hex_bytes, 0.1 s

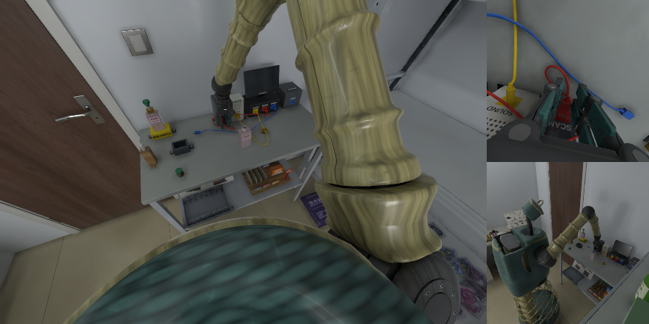R -104 565 713, -6 99 14, -92 0 -39, 25. Base. Head -20 52. Camera 614, 0 79 62, 100 0 0

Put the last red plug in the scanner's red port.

7FD8047FA80A7DB80FC71800800800800800
